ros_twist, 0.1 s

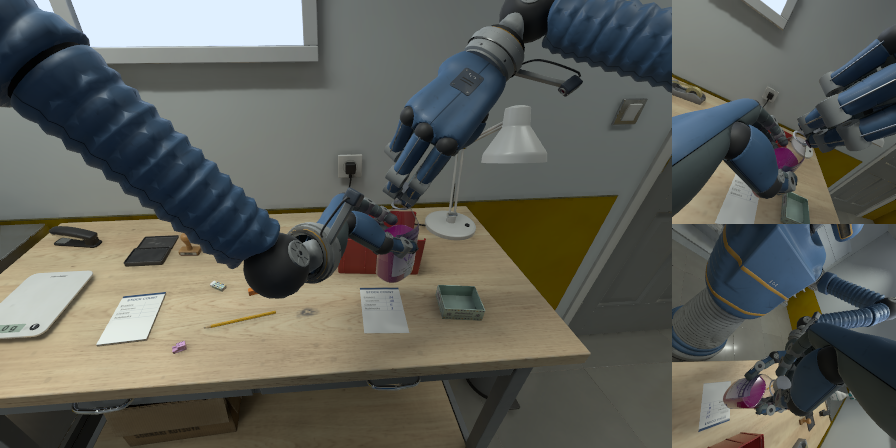R 619 -188 356, 27 30 -91, -73 68 0, 27, tips 26 47 198, 41 100 199, 11 101 200, -18 69 90. L 623 -173 247, 23 -85 -47, -97 -25 0, 60, tips 27 -34 197, 37 -122 200, 7 -118 200, -22 -115 194. Camera 111 -11 614, 84 -7 -55, -8 -100 0

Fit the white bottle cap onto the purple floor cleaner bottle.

right_twist: {linear: {x: 0.014, y: 0.017, z: -0.008}, angular: {x: -0.49, y: 0.40, z: 0.00}}
right_gripper: {position: 0.012}
right_thumb: {thumb_x: 0.000, thumb_y: 0.000, thumb_z: 0.000}
right_index: {index_x: 0.000, index_y: 0.000, index_z: 0.000}
right_middle: {middle_x: 0.000, middle_y: 0.000, middle_z: 0.000}
right_ring: {ring_x: 0.000, ring_y: 0.000, ring_z: 0.000}
left_twist: {linear: {x: 0.000, y: 0.000, z: 0.000}, angular: {x: 0.00, y: 0.00, z: 0.00}}
left_gripper: {position: 0.046}
left_thumb: {thumb_x: 0.000, thumb_y: 0.000, thumb_z: 0.000}
left_index: {index_x: 0.000, index_y: 0.000, index_z: 0.000}
left_middle: {middle_x: 0.000, middle_y: 0.000, middle_z: 0.000}
left_ring: {ring_x: 0.000, ring_y: 0.000, ring_z: 0.000}
